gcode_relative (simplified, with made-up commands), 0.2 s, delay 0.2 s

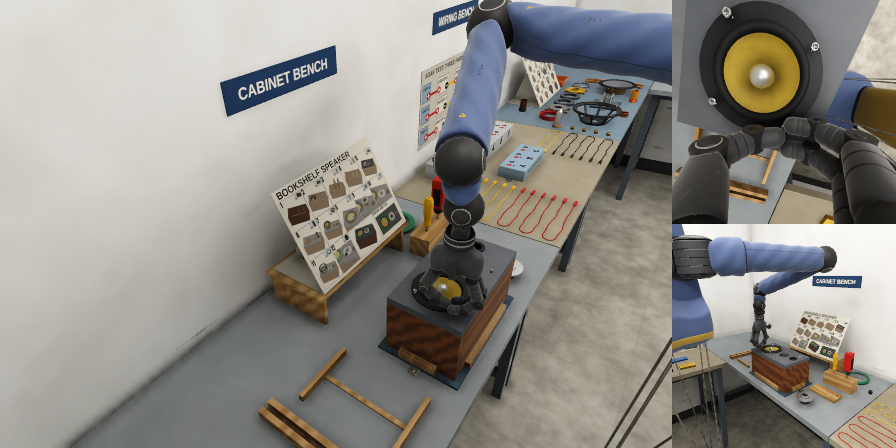R 546 -76 193, 1 0 -100, -100 -6 -1, 0, tips 0 -10 159, 15 9 160, -15 6 159. Base. Camera 437 629 890, 40 -73 -56, -90 -44 -6

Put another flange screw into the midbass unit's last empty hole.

G91 G1 X-0.6 Y-0.7 Z-3.5
